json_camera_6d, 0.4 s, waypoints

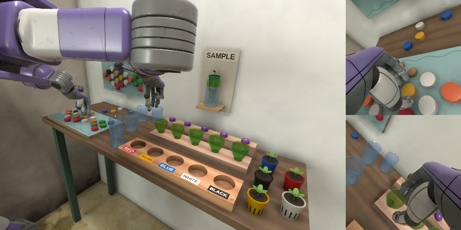R -82 -37 697, -3 93 36, 32 -33 89, 32, tips 15 23 124, 23 71 126, 6 70 125, -10 40 66. L -462 -5 921, -4 93 36, -7 36 -93, 29, tips 15 -25 124, 24 -70 125, 6 -69 125, -10 -42 58. Base. Camera 1189, 4 -93 -36
{"right": {"position": [-0.082, -0.037, 0.697], "rotation": [-0.947, -0.145, 0.286, 0.319, -0.332, 0.888], "gripper": 0.032, "thumb": [0.015, 0.023, 0.124], "index": [0.023, 0.071, 0.126], "middle": [0.006, 0.070, 0.125], "ring": [-0.010, 0.040, 0.066]}, "left": {"position": [-0.462, -0.005, 0.921], "rotation": [0.997, 0.061, -0.051, -0.070, 0.358, -0.931], "gripper": 0.029, "thumb": [0.015, -0.025, 0.124], "index": [0.024, -0.070, 0.125], "middle": [0.006, -0.069, 0.125], "ring": [-0.010, -0.042, 0.058]}, "base": [0.000, 0.000, 0.000]}

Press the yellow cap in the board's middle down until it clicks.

{"right": {"position": [-0.082, -0.036, 0.697], "rotation": [-0.947, -0.145, 0.286, 0.319, -0.332, 0.888], "gripper": 0.032, "thumb": [0.016, 0.023, 0.125], "index": [0.023, 0.071, 0.126], "middle": [0.006, 0.070, 0.125], "ring": [-0.010, 0.040, 0.066]}, "left": {"position": [-0.461, -0.014, 0.942], "rotation": [0.997, 0.062, -0.050, -0.069, 0.357, -0.931], "gripper": 0.032, "thumb": [0.015, -0.023, 0.124], "index": [0.024, -0.069, 0.125], "middle": [0.006, -0.070, 0.125], "ring": [-0.010, -0.040, 0.066]}, "base": [0.000, 0.000, 0.000]}
